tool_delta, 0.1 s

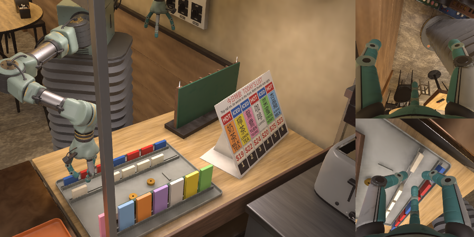R -274 882 997, -6 100 -4, -59 0 81, 36, tips 0 -26 146, 23 13 147, -22 13 147. L -64 685 1899, 0 100 0, -9 0 -100, 142, tips 0 82 147, 71 -41 147, -71 -41 147. Base. Camera 974, 3 54 84, 100 -5 0

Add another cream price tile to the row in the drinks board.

R532495517501500500501t500501500i500500500m500500500 L500500501 B500500500
